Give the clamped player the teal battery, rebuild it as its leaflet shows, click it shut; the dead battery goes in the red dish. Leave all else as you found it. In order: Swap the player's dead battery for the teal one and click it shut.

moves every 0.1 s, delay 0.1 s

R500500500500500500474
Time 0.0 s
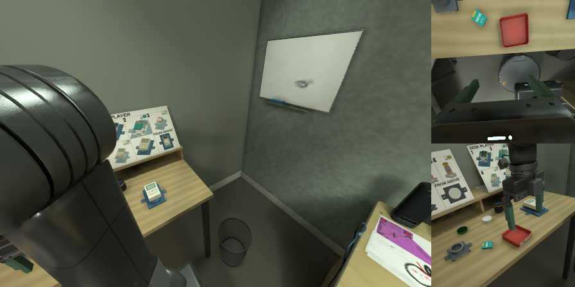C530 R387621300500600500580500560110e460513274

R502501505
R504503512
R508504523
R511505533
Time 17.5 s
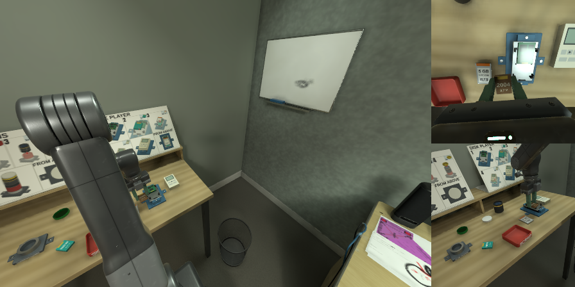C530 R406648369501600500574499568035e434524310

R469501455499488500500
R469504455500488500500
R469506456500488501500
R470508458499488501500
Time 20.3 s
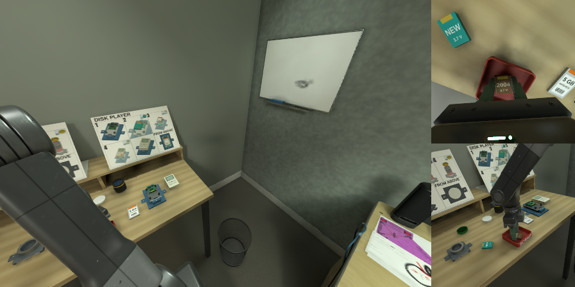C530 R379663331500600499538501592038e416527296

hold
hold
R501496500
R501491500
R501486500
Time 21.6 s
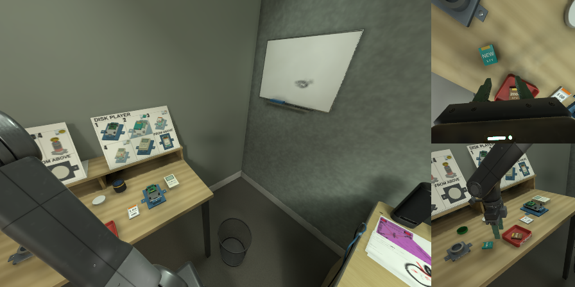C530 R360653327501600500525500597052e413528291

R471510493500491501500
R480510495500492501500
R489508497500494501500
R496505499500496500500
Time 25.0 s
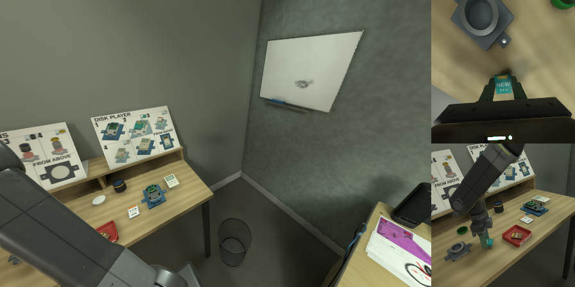C530 R347660325500600500512500599035e402535292

R529476523500512500500
R536479528500513500500
R539483531500512500500
R540487532500512500500
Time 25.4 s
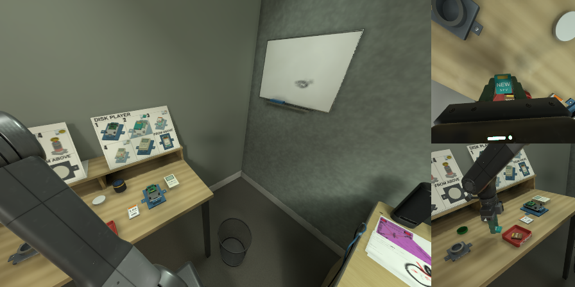C530 R359651335499600500529500596035e412529294

R540489533500513499500
R541491533500513499500
R541493533500512500500
R541495533501512500500
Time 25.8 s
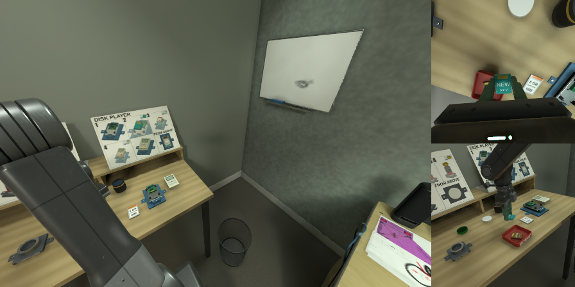C530 R376647349499600499546501589035e422525299

R541497533501513499500
R541498533500513499500
R541500533500512500500
R541502533501512500500
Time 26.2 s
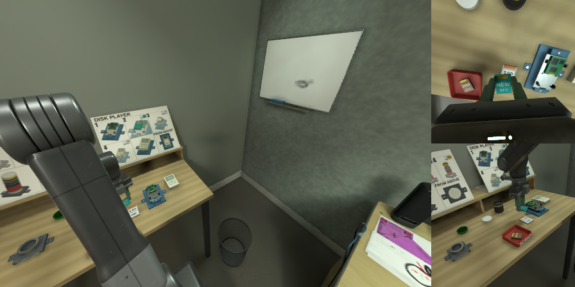C530 R393646363499600499562501579035e429524305

R540503532501513499500
R538505530500513499500
R534508527500512500500
R526510521501510500500
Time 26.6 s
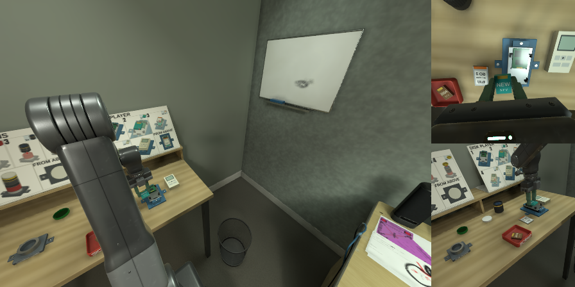C530 R410648377500600499575501566035e435525313

R517511513501508500500
R509508506
R503504501
R500501499
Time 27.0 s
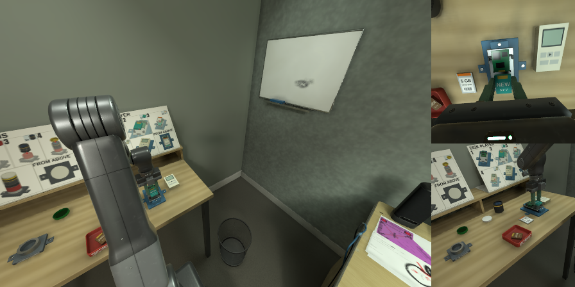C530 R416652382499600500581501558035e436528319

hold
R500500499500501500500
hold
hold
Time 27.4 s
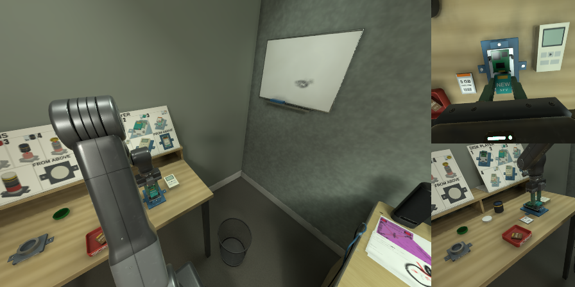C530 R416653382499600500582500558035e436528320

hold
hold
R500499499
hold
hold
R500499499
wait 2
R500500499
R500500499500499499500
R500502499
R500503499
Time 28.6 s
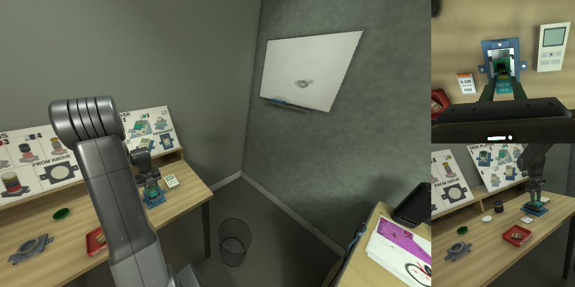C530 R416653382500600500581500558035e435528320

R500505499
R500505499
R501505499
R501505499
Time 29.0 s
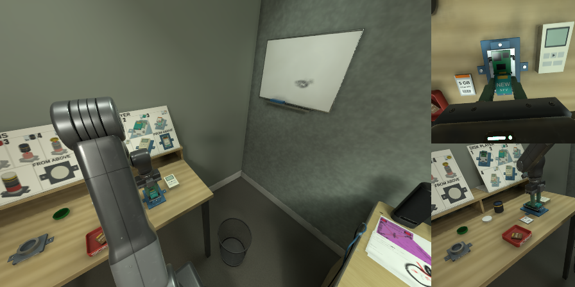C530 R415655382500600500581500559035e434529321

R501504499
hold
R500500499
hold
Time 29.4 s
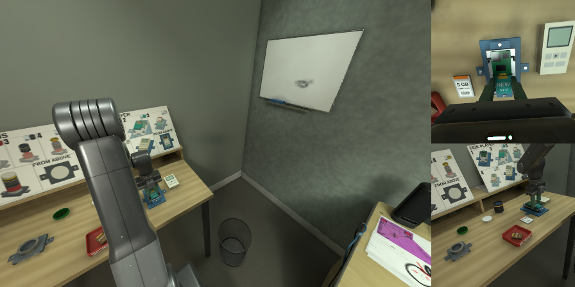C530 R416657382500600500581500559035e434530322

hold
R501500499500500500513
hold
hold
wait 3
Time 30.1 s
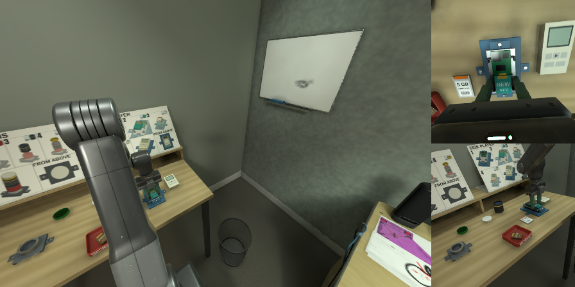C530 R416657382500600500581500559048e434530322

R500498499
R500496499
R500493499
R500489499
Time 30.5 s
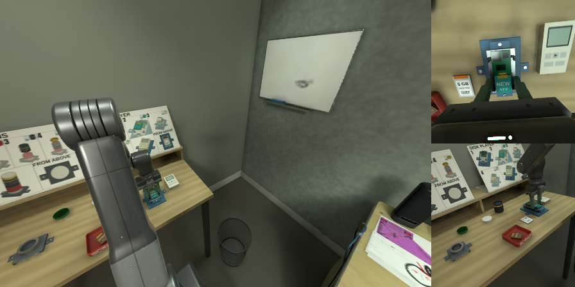C530 R416656382500600500581500559048e434529322

R498486497500500500514
R493481492
R486480484
R478486474
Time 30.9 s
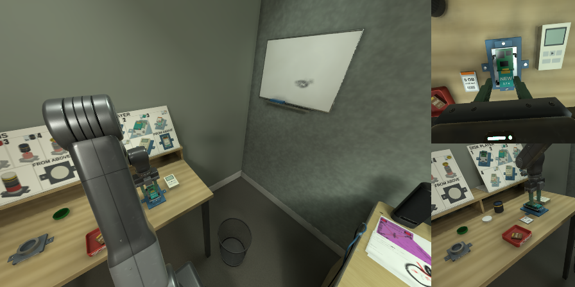C530 R413649380500600500581500559048e436527318

R473496468
R472508467
R474517470
R480522476
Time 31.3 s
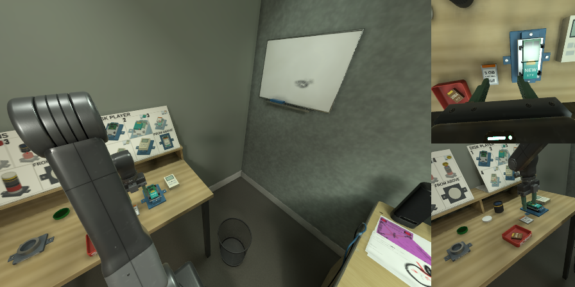C530 R402650367501600500581499559062e433524310

R487522483
R493518491
R497513495
R499506498
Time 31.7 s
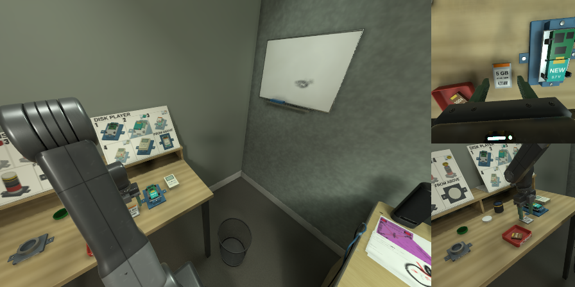C530 R397658361501600500581499559062e426527310

R500501499
hold
hold
R501506500500501501500
R501512500
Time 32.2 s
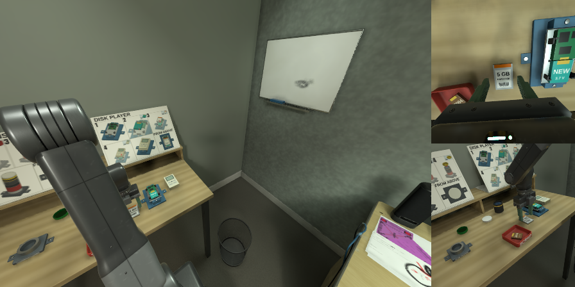C530 R397659361500600500581500559062e425528311

R501512500500501500500
R500507500
hold
hold
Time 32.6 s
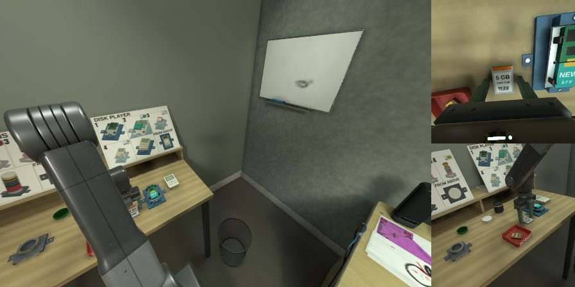C530 R397664361500600500582500557062e423530313

R501499499500500500472
hold
hold
hold
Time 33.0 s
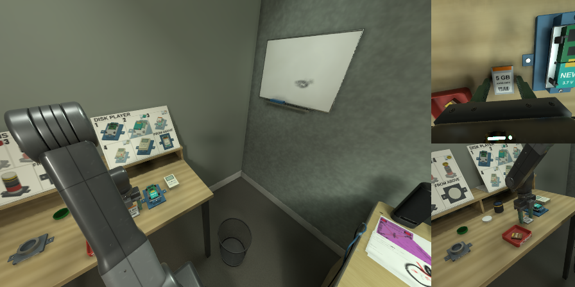C530 R397664361500600500582500557048e423530314

hold
hold
R501497500
R501493500
R502485502
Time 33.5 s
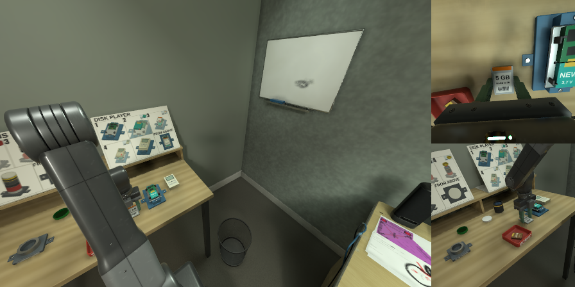C530 R397663361500600500582500557045e423530313

R505479505
R510473513
R515471521
R521476529
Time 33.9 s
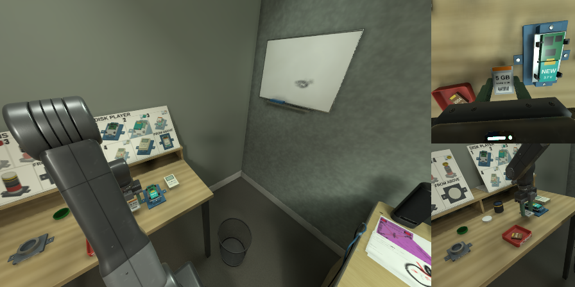C530 R400654365500600500582500557045e428527311

R524484534500499500500
R525492535
R523500532
R517507524
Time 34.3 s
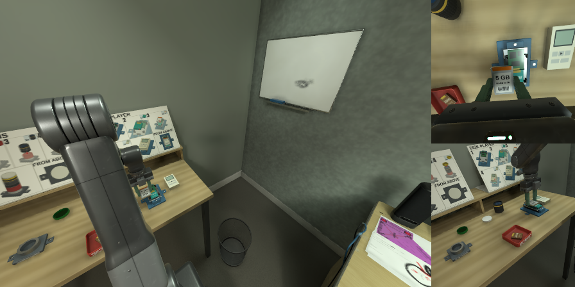C530 R409648379500600499581501558045e434526315

R511510515
R506508506
R502504501
hold
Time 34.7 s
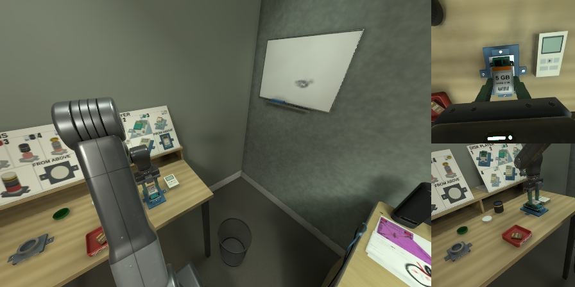C530 R413652385500600500581500558045e434529321

hold
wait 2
R500500500
R500502500
R500504499
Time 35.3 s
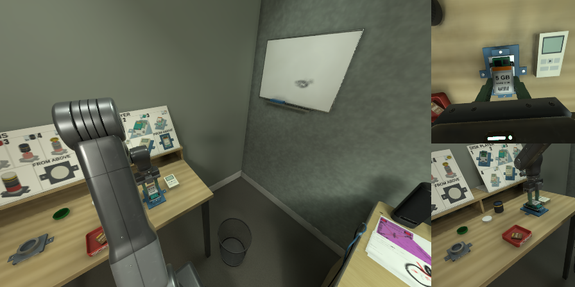C530 R413653385500600500581500558045e434529322

R501504499
hold
R500500499
hold
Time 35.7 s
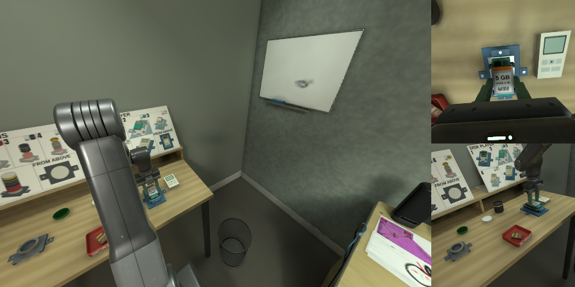C530 R413654385500600500581500558045e434530323

hold
R501500499500500500513
hold
hold
hold
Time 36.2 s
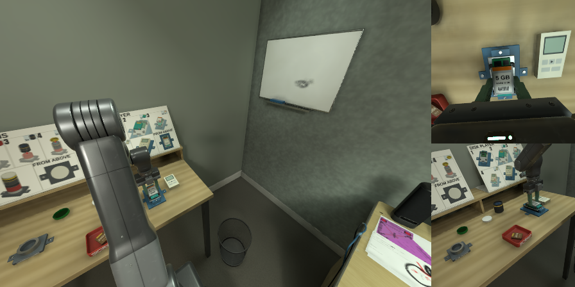C530 R413654385500600500581500558049e434530323

hold
hold
R500497499
R500493499
R501488502500500500522
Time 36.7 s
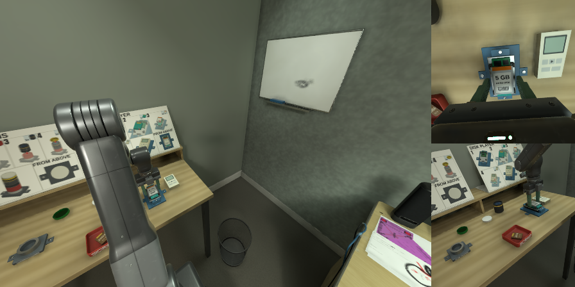C530 R413654385500600500581500558058e434530322

R506486508
R513487516
R520490526
R525495533
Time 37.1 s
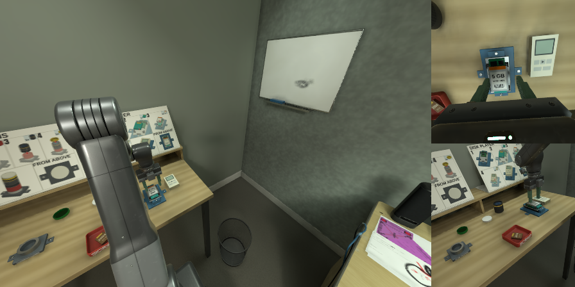C530 R416649389500600500581500558064e436529322

R527503535
R525509534
R521513528
R516515520
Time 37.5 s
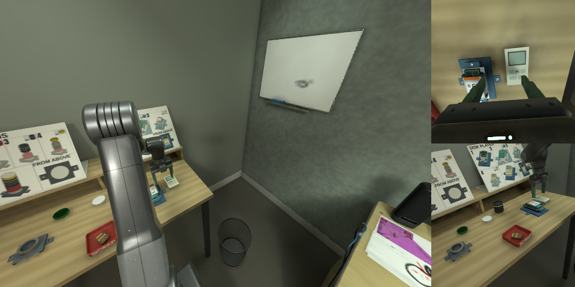C530 R426650403500600499581501558080e440534332

R509513512
R505510506
hold
hold
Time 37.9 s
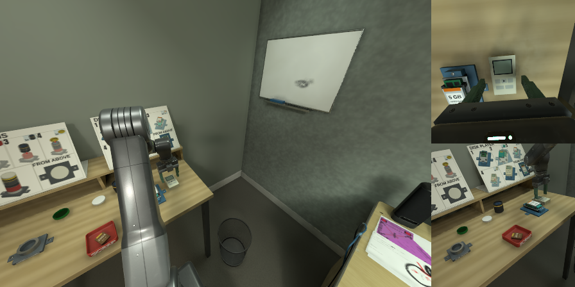C530 R431656410500600499581501558080e440538338

R500499499
hold
R500501499501500500496
R499508499
R499513499
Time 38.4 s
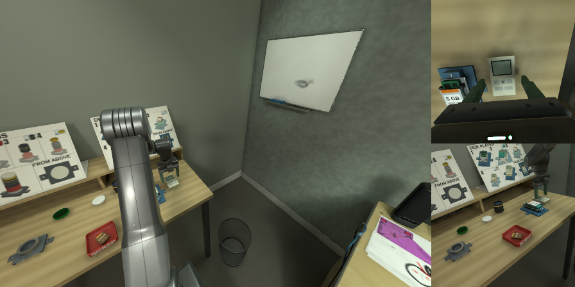C530 R431656410500600500581500558080e440539339

R500515499
R500512499
R500508499
R500504499
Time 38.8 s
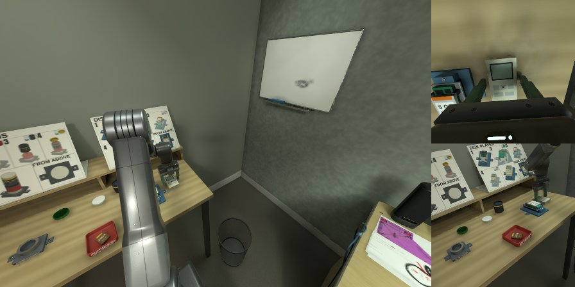C530 R431662410500600500581500558076e439541341

R500502499
hold
hold
R500499499500500500472
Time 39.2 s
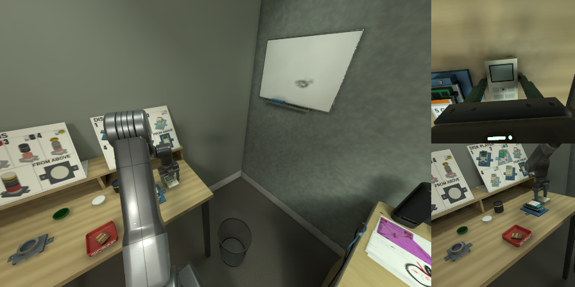C530 R431664410500600500581500558076e439542342

hold
hold
hold
hold
hold
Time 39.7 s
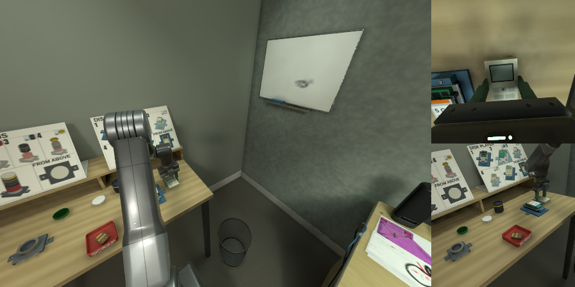C530 R431664410500600500581500558059e439542342

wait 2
R500496499
R500492498
R499484497
R496475494
R491466487
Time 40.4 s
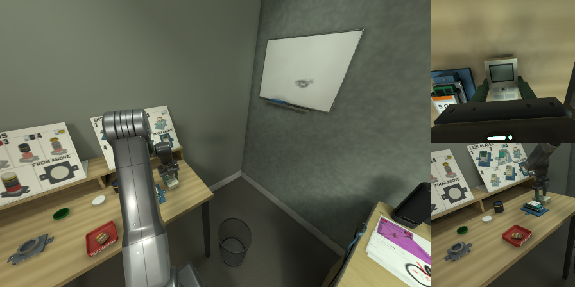C530 R431660409500600500581500558059e440540340

R485463478
R478467469
R473475463
R472487462
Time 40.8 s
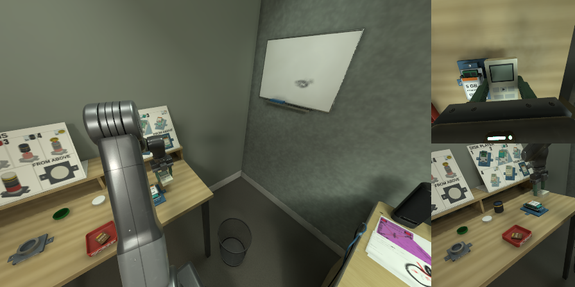C530 R425646401500600501581500558059e440532328

R474498465
R481508474
R489513483
R495511492
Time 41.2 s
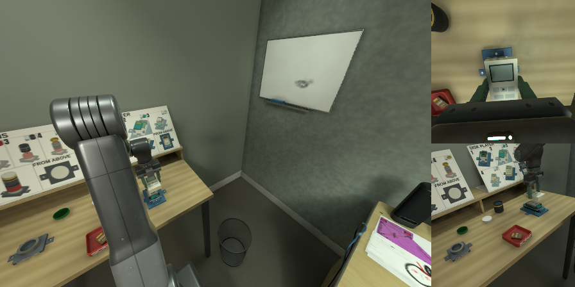C530 R414645387500600500581499558059e437527319

R499506497
hold
hold
hold
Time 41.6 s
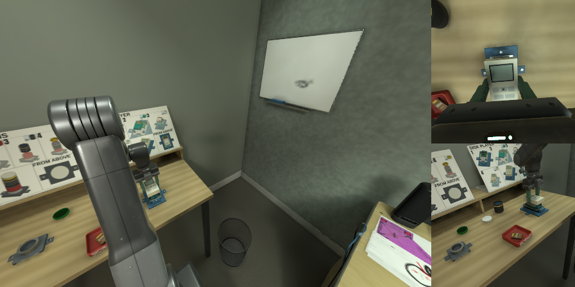C530 R413648385500600500581500558059e435528319

hold
R500508499
R500516499
R500518500
R501513500
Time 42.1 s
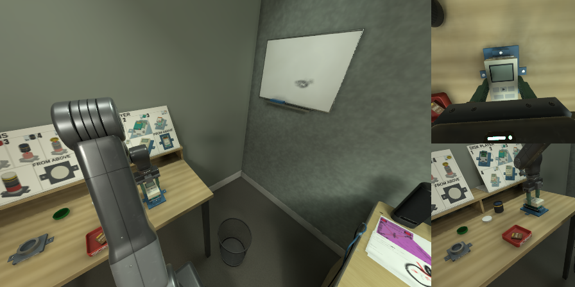C530 R413653385500600500581500558059e434529321

R501510499
R500508499
R500511498501500501500
R501510499
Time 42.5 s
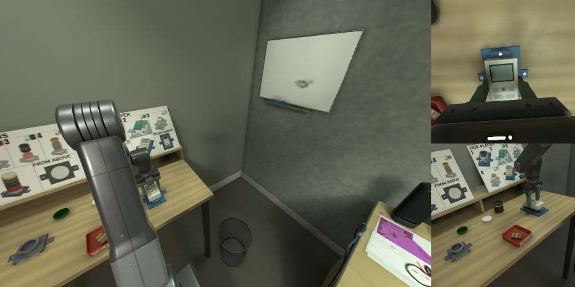C530 R413656386500600500581500558060e433531324

hold
R500508499
R500505499
R500502499
R500499499
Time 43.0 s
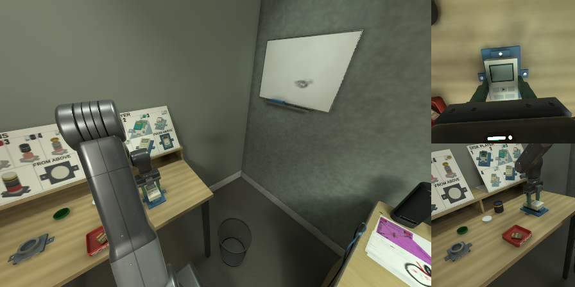C530 R413656386499600501581500558059e433531324

R500497499
hold
hold
R500499499500500500500
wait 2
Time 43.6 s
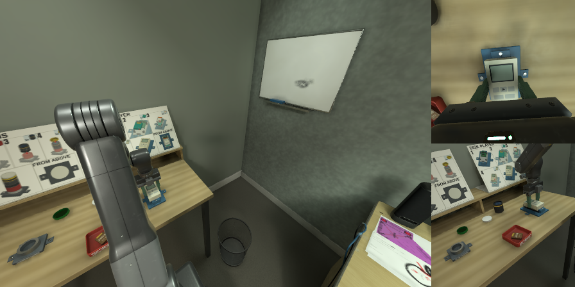C530 R413656385499600501581500558059e433531323

hold
hold
hold
hold
hold
R500499499500500500521
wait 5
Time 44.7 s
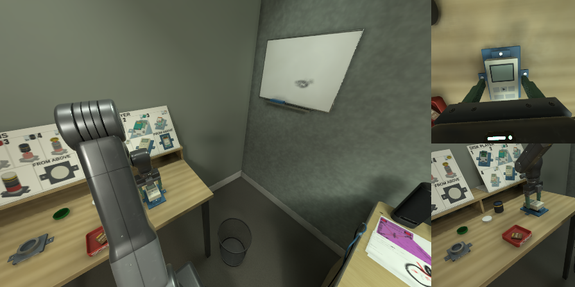C530 R413656385499600501581500558080e433531323

R501499499
R501495499
R501490499499500500500
R500486500
R501483498
R505474493
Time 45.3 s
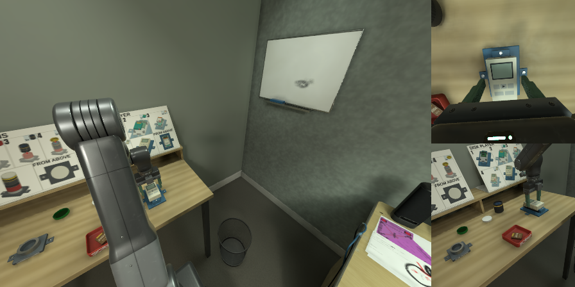C530 R413652385499600500581500558080e434529322

R509466488
R512465484
R512470482
R511480484
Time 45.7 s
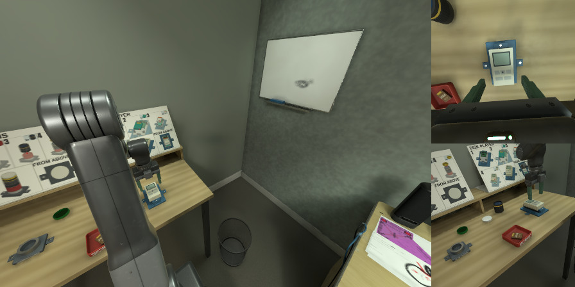C530 R416640381499600500581500558080e440523312

R508489488
R504496494
hold
R501500499
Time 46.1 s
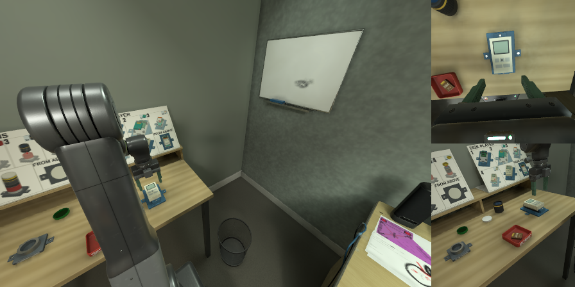C530 R419634377499600500581500558080e444520306

hold
hold
hold
hold
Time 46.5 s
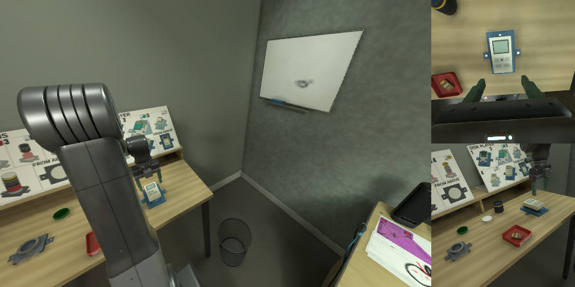C530 R420634376499600500581500558080e444520306

hold
hold
hold
hold
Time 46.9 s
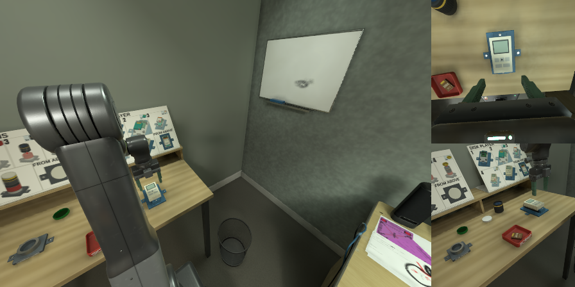C530 R420634376499600500581500558080e444520306

done
